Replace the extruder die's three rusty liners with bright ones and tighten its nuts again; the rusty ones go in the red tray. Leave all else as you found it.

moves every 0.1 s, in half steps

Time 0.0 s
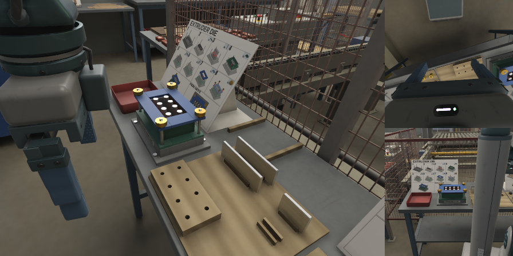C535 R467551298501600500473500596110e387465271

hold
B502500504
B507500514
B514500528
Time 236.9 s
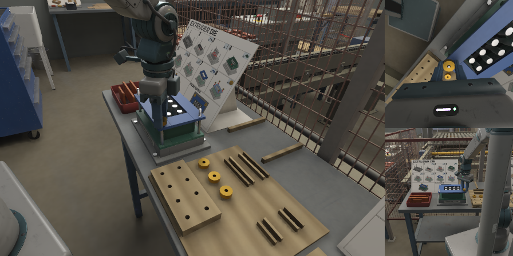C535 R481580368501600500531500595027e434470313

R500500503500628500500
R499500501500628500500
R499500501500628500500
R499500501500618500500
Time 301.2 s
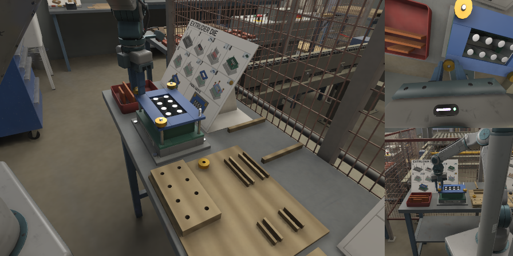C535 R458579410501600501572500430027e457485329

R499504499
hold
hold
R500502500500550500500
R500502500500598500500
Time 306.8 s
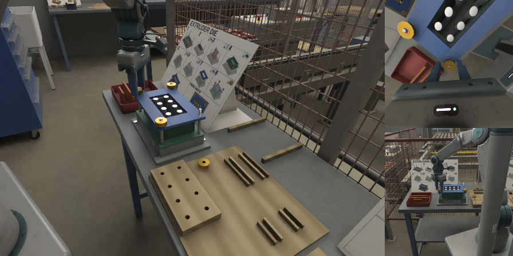C535 R458580410500600500487501401039e446481332

R500500500500372500500
R500500500500372500500
R500500500500374500500
R500500500500374500500e548524487
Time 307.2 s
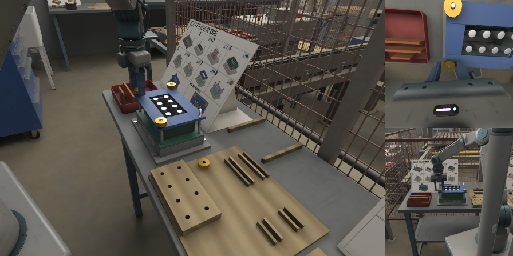C535 R459580410501600500568500426039e453484330

R500500500500382500500
R501500499500422500500
R500500500500466500500
hold
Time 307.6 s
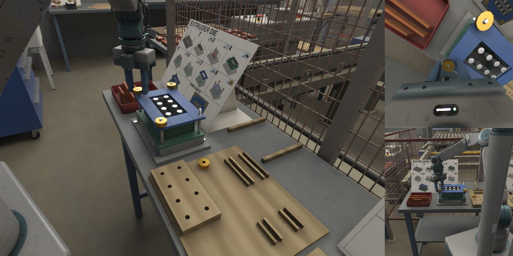C535 R458580410501600501594499465039e460487328

hold
hold
R500500500500550500479
R500500500500598500500
R500500500500626500500
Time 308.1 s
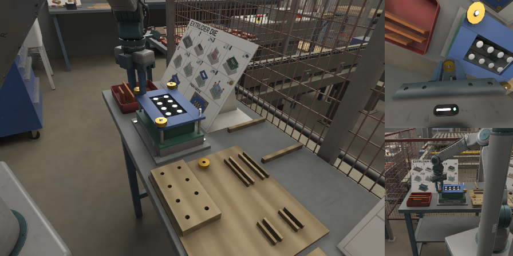C535 R458580410501600500578500438027e457485329

R500500500500628500500
R500500500500628500500
R500500500500626500500
R499500501500626500500
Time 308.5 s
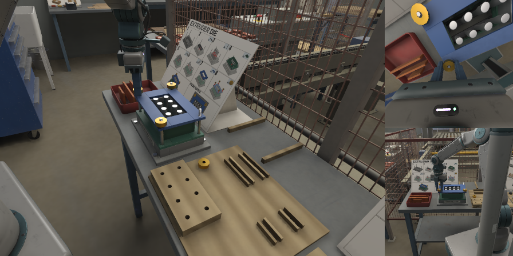C535 R459580410500600500502500400027e448481332

R499500501500628500500
R499500501500628500500
R500500503500628500500
R500500503500626500500
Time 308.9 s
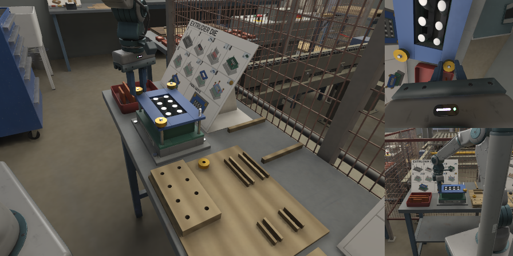C535 R459580410500600500424500435027e441479334

R500500503500626500500
R500500503500626500500
R501500504500628500500
R501500504500628500500
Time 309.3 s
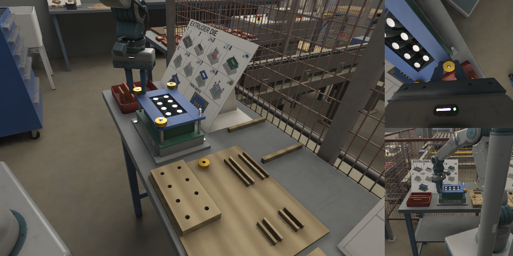C535 R458580409500600501401500516027e435478336

R501500504500628500500
R501500504500628500500
R503500503500628500500
R503500503500626500500
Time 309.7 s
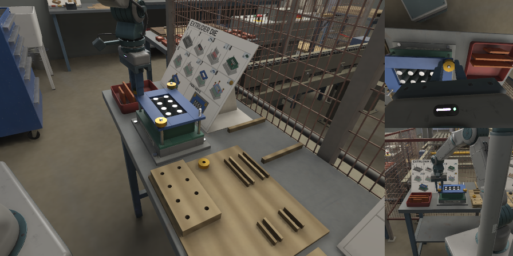C535 R458580410500600501450500587027e430477338

R503500503500626500500e484500509
R503500503500628500500
R503500503500628500500
R503500503500628500500
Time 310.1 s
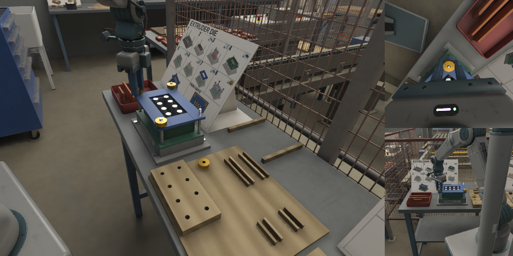C535 R458580410501600501535499594027e426477340

R503500500500626500500
R503500500500626500500
R503500500500620500500
R503500500500580500500
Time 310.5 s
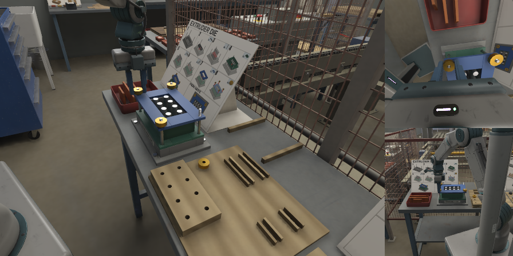C535 R458580410501600501594499535027e422477342

hold
hold
hold
R501500499500450500514
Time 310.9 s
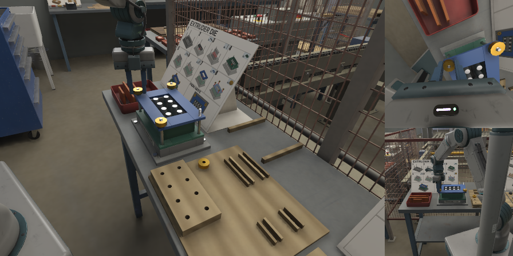C535 R458580410501600501598499521027e421477343

R501500499500402500512
R500500500500374500500
R500500500500372500500
R500500500500372500500
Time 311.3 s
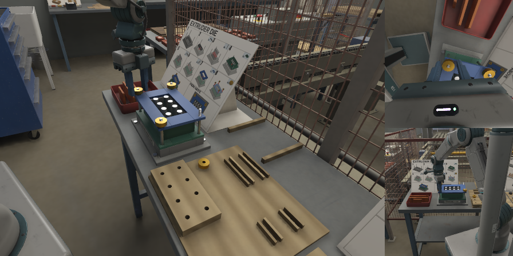C535 R459580410501600501558499582039e425477341

R500500500499372501500
R500500500500372500500
R500500500500374500500
R500500497500374500500e529502487
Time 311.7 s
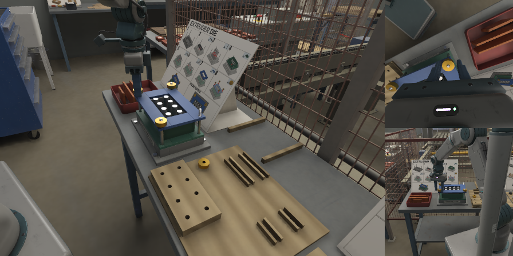C535 R459580410501600501474499597039e429477339

R500500500500372500500
R500500500500372500500
R500500500500374500500
R500500500500374500500
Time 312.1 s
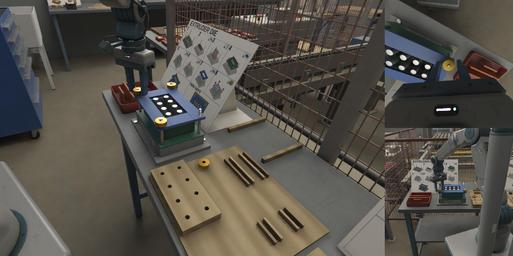C535 R458580410501600501409500542039e434478336

R500500500500372500500
R500500500500372500500
R500500500500372500500
R500500500500374500500
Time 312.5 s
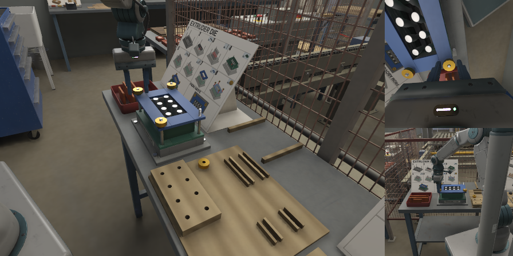C535 R458580410500600501410501456039e440479335

R500500500500374500500
R500500500500374500500
R501498499500372500500e539512485
R501500499500372500500
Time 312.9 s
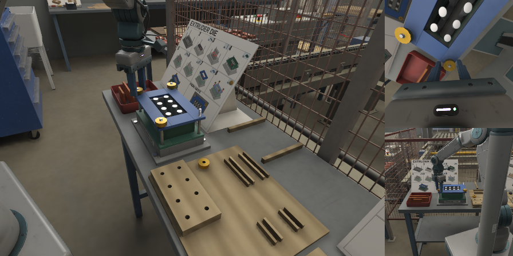C535 R458580410500600500476500403039e446481332

R501500499500372500500
R500500500500374500500
R499500501500374500500
R500500500500374500500
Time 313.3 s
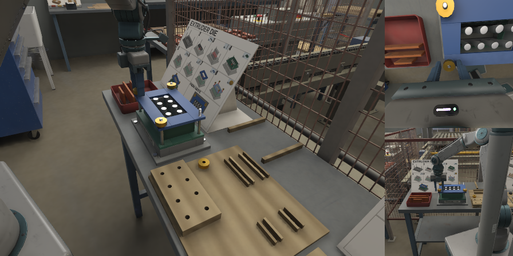C535 R458580410500600500559500419039e454484330

R500500500500380500500
R501500499500422500500
R500500500500466500500
hold
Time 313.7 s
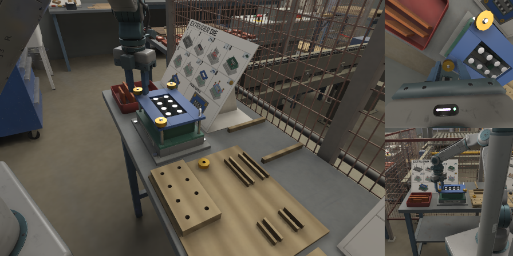C535 R459580410501600500593499464039e459487329

hold
hold
R500500500501550501479
R500500500500598500500
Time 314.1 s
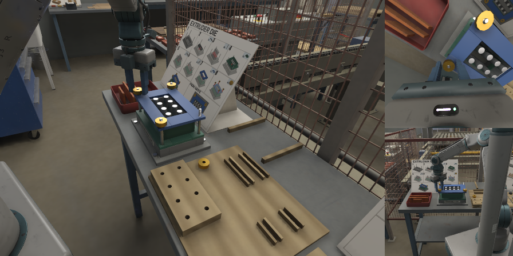C535 R458580410500600500590500456029e458486329

R500500500500626500500
R499500499500628500500
R499500499500628500500
R500500500500628500500
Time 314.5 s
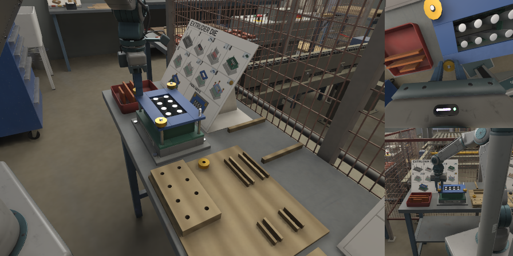C535 R459580410500600501524500403027e450482331

R499500501500628500500
R499500501500626500500
R499500501500626500500
R500500503500628500500
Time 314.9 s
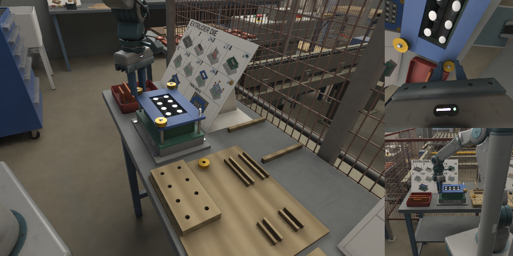C535 R459580410500600501440501420027e442479333

R500500503500628500500e477494511
R498500504500628500500
R500500506500626500500
R501500504500626500500
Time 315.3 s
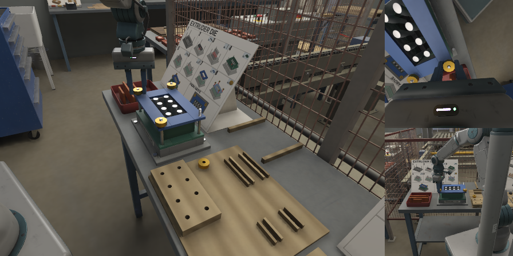C535 R458580409500600500400500495027e437478335

R501500504500628500500
R501500504500628500500
R501500504500628500500
R503500506500626500500
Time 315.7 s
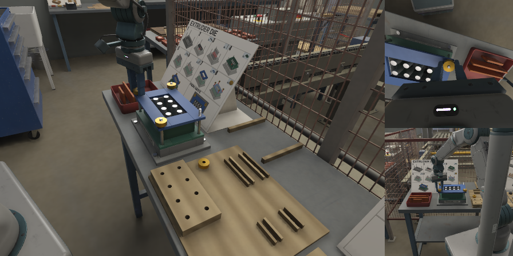C535 R458580410500600500432500574027e432477338

R504500504500628500500
R504502504500628500500
R503502503499628499500
R504502502499626499500
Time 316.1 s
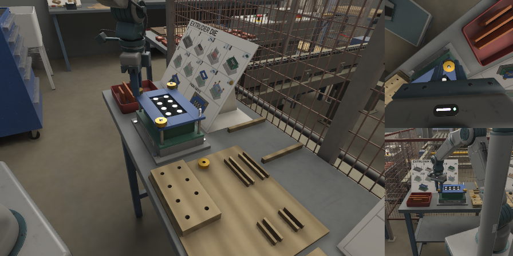C535 R458580410500600501513499599027e427477340

R504502502499626499500
R504502502500628500500
R503502500500628500500
R503502500500620500500
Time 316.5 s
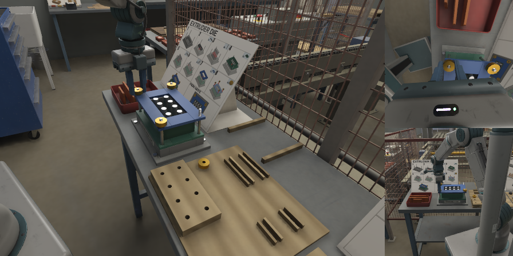C535 R458580410500600501585499553027e422477342

R503502500500578500500
R501500499500534500500
hold
hold
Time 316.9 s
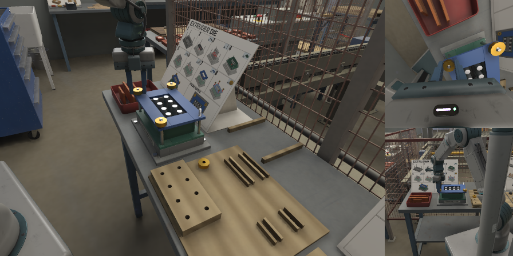C535 R458580410501600501598499520027e421477343

R501500499500450500515
R501500499500402500512
R501500499500374500500e530500488
R500500500500372500500
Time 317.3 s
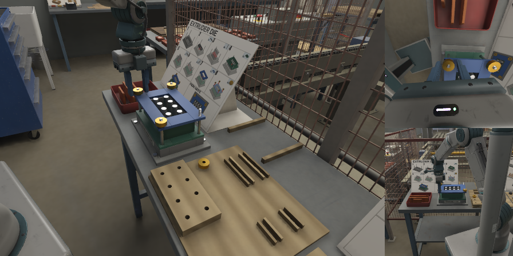C535 R459580410501600501574499567039e424477341

R500500500500372500500
R499500501500372500500
R499500501500374500500
R500500500500374500500
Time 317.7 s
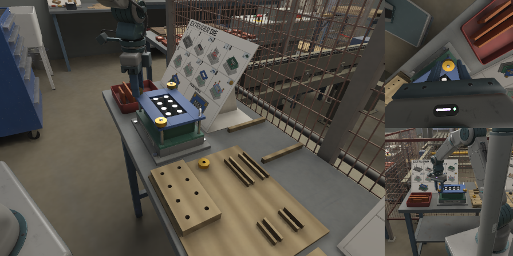C535 R458580410501600501495499600039e428477339

R501500499500374500500
R500500500500372500500
R500500500500372500500
R500500500500372500500
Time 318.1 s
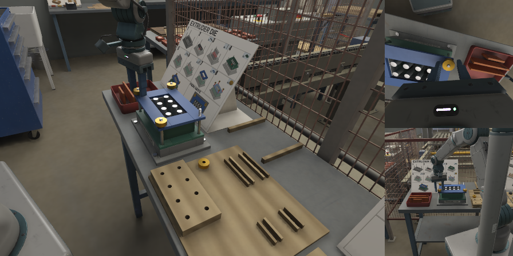C535 R458580410501600501420500560039e433478337

R501500499500374500500
R500500500500374500500
R500500500500372500500e533506488
R500500500500372500500
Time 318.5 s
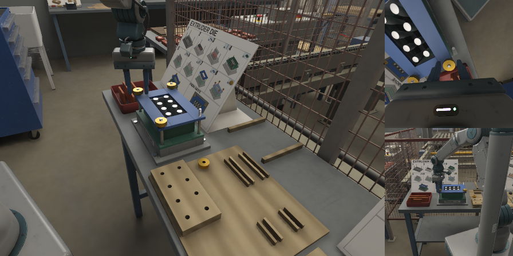C535 R458580410500600501403500477039e438478335

R501500499500372500500
R500500500500374500500
R500500500500374500500
R500500500500374500500
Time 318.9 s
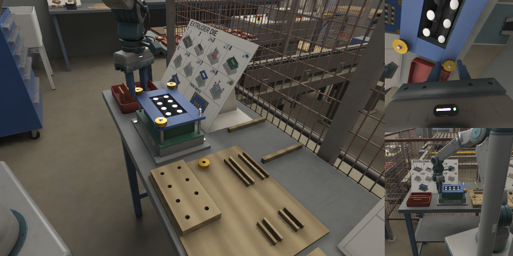C535 R459580410500600500455501411039e445480333

R500500500500372500500
R500498500500372500500
R499500499500372500500
R500500500500374500500e544522486
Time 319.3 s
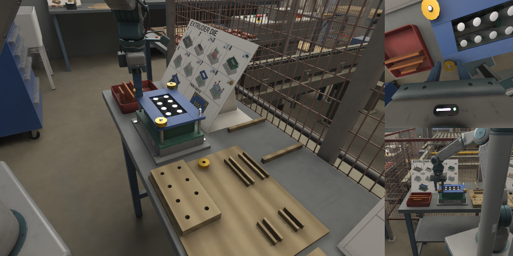C535 R459580410501600500541500409039e451483331

R500500500500374500500
R501500499500382500500
R500500500500422500500
R500500500500466500500
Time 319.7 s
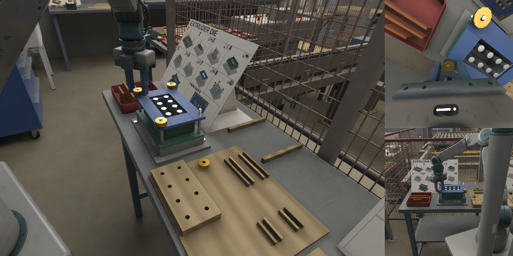C535 R459580410501600500592499462039e459487329

hold
hold
R499500499500550500479
R497502500501598501500
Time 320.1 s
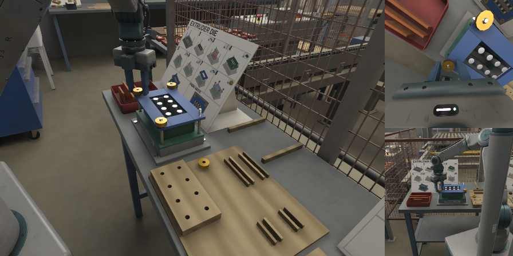C535 R459580410501600500590500456031e459487329

R499500501500626500500
R500500500500628500500
R500500500500628500500
R500500500500628500500
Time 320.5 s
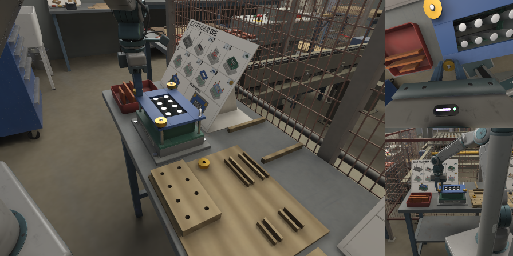C535 R459580410500600501524500403027e450482331

R500500500500628500500
R499500501500628500500
R500500503500626500500
R500500503500626500500
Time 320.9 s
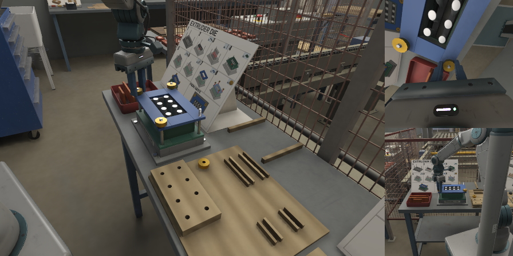C535 R459580410500600501440501420027e443480334

R500500503500628500500
R500500503500628500500
R500500503500628500500
R500500503500626500500
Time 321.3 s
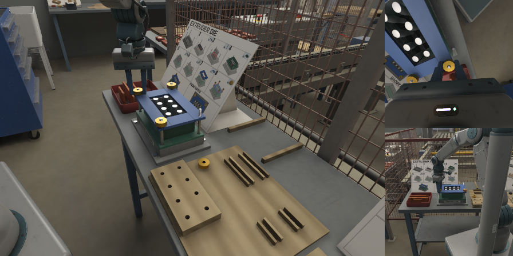C535 R458580410501600501400501495027e436478336

R501500504500626500500
R501500504500628500500
R501500504500628500500
R503500503500628500500
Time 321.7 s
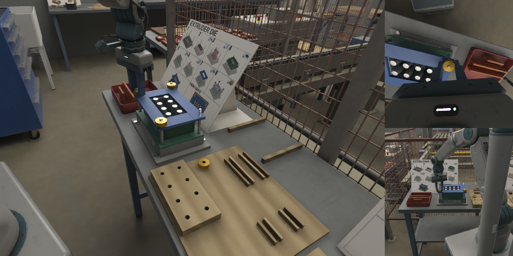C535 R458580410501600500432500574027e431477338

R503500503500626500500
R503500503500626500500e486500508
R503500503500628500500
R503500503500628500500
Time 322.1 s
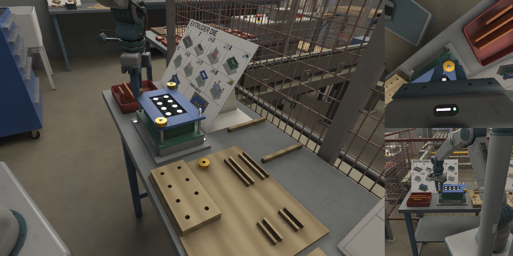C535 R458580410500600500513500599027e428477340

R503500503500628500500
R501500501500628500500
R501500501500628500500
R503500500500618500500
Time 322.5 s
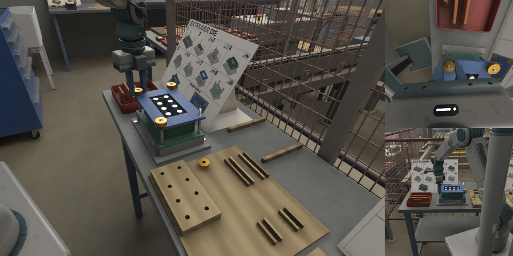C535 R458580410500600501585499553027e423477342

R503500500500578500500
hold
R503500500500506500500
hold
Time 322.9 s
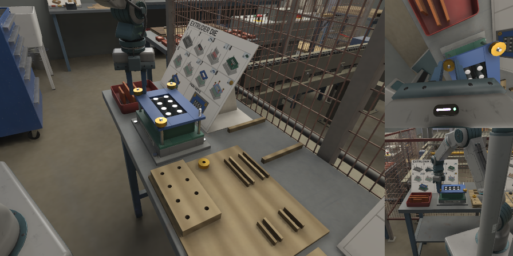C535 R458580410500600501598499521027e421477343

hold
R501500501500450500514
R501500501500402500512
R501500499500374500500
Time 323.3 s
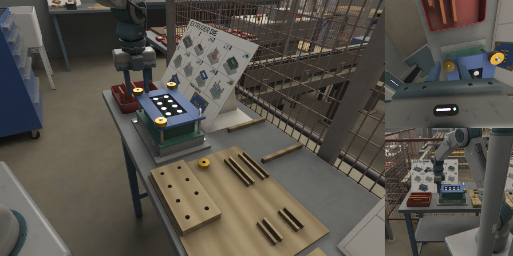C535 R458580410500600501587499549039e423477342

R500500497500372500500
R499500499500372500500
R500500500500372500500
R500500500500372500500
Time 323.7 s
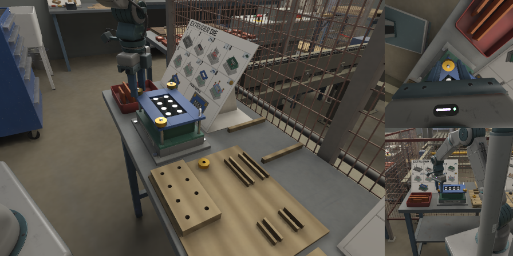C535 R459580410500600501517499598039e427477340

R500500500500372500500
R500500500500374500500
R500500500500374500500
R500500500500372500500
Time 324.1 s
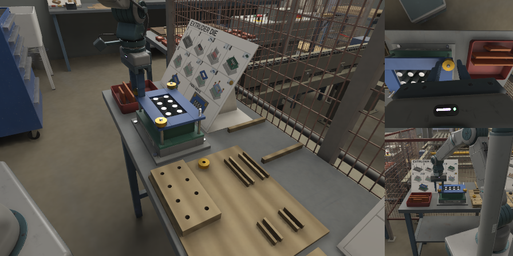C535 R458580410500600501436500576039e431478338

R500500500500372500500e531502487
R501500499500372500500
R501500499500374500500
R500500500500374500500
